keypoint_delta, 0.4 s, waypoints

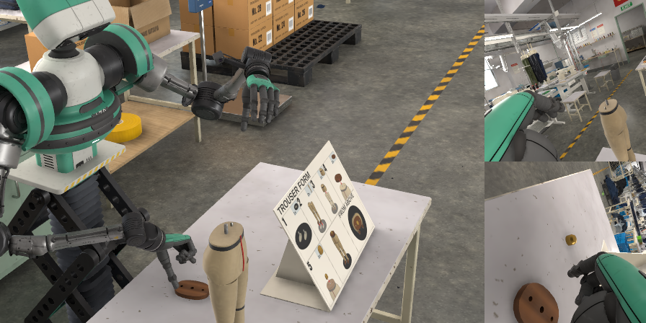R -186 1040 1434, 40 91 -13, 34 -1 94, 66, tips 15 -8 124, 15 102 125, 6 43 75, -10 40 66, -22 39 60. L -3 641 1473, -18 78 -60, -27 55 79, 96, tips 15 12 123, 21 -106 124, 4 -106 125, -13 -107 122, -28 -104 102. Base. Camera 1103, -2 45 89, 100 3 0

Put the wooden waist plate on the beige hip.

R512544494505499511496500488t500511501i500488501m500500498r500500499l501500499 L500500500t500500500 B500500500
